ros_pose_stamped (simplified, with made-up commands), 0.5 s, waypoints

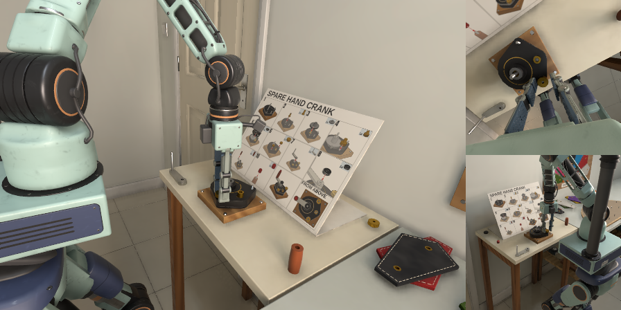R 360 8 71, 1 0 -100, -20 -98 0, 35. Base. Camera 88 -520 416, 45 80 -39, 88 -47 5
pose: {position: {x: 0.3597, y: 0.0082, z: 0.0713}, orientation: {x: -0.995, y: 0.101, z: -0.004, w: 0.000}}
gripper: {position: 0.0353}
base: {forward: 0.0000, left: 0.0000, turn_left: 0.000}

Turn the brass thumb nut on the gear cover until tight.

pose: {position: {x: 0.3589, y: 0.0109, z: 0.0713}, orientation: {x: -0.985, y: -0.172, z: -0.003, w: -0.002}}
gripper: {position: 0.0352}
base: {forward: -0.0006, left: -0.0002, turn_left: -0.001}
